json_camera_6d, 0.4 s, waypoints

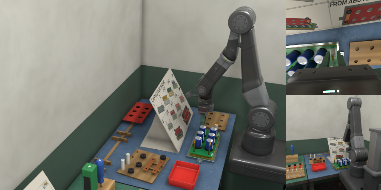R 306 144 1826, -2 90 43, 33 -40 85, 22. Base. Camera 1766, 2 -90 -43
{"arm": {"position": [0.306, 0.144, 1.826], "rotation": [-0.943, -0.158, 0.294, 0.333, -0.402, 0.853], "gripper": 0.022}, "base": [0.000, 0.000, 0.000]}

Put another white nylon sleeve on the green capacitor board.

{"arm": {"position": [0.292, 0.109, 1.794], "rotation": [-0.943, -0.157, 0.294, 0.333, -0.401, 0.853], "gripper": 0.030}, "base": [0.000, 0.000, 0.000]}
